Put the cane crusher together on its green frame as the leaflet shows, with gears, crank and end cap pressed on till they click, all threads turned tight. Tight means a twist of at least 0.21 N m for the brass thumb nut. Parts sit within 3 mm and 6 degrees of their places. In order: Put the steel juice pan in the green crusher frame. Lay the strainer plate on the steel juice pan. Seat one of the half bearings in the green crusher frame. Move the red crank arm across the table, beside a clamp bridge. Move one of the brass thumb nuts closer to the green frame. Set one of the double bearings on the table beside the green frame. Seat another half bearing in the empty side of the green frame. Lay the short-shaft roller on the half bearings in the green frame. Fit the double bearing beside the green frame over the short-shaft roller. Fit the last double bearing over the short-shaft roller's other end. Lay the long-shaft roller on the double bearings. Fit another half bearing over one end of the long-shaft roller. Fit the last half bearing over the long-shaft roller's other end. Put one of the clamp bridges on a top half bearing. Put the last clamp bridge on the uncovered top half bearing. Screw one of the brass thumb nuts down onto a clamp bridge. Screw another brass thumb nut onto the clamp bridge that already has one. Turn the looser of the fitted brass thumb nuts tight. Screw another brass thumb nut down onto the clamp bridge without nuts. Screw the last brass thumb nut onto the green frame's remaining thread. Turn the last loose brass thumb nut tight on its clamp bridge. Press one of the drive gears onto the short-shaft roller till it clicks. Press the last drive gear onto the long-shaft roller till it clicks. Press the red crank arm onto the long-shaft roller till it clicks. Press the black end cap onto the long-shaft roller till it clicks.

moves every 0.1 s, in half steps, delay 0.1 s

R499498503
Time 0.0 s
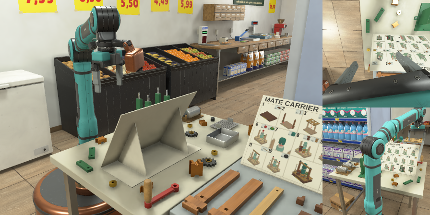C518 R452562490500600500549500587110

E491504
E470514
E448525
E441528
E455521
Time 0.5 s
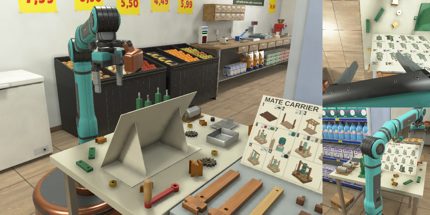C518 R452563490500600500549500587110

hold
hold
hold
hold
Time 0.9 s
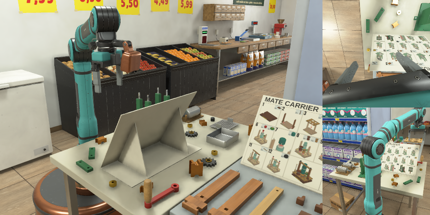C518 R452563490500600500549500587110

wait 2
R513498511500496500500
R531502524500492500500
R563508543499484503500
R591512560500478504500
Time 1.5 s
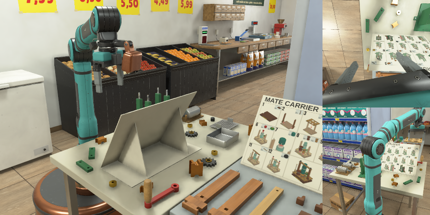C518 R454563491500600500547500588110

R613516572500472504500
R624516581500470504500
R629518584500468504500
R631516585500466504500
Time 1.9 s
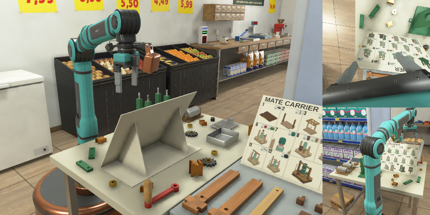C518 R469565501497600500535501594110

R631516585502466506500
R632514586502466506500
R632514585501466506500
R633510584501466504500
